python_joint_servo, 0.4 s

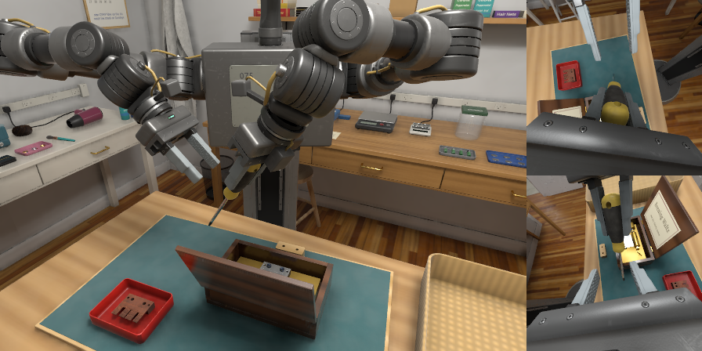R joints 115 51 -97 132 -45 7 112, 459 -128 218, 25 65 -71, 93 -36 0, 55. L joints 108 8 -89 79 -69 40 37, 507 -55 220, -26 -49 -83, -71 68 -17, 32. Torso joints 680. Camera 1002 -7 488, -88 -2 -47, -1 100 -1
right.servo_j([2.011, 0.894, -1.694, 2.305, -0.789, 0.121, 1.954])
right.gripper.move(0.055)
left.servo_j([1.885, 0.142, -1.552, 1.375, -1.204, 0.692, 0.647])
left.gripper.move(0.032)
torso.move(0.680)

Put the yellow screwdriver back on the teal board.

right.servo_j([1.968, 0.849, -1.704, 2.289, -0.772, 0.066, 1.947])
left.servo_j([1.707, 0.243, -1.366, 1.589, -1.120, 0.497, 1.202])
left.gripper.move(0.000)
torso.move(0.678)
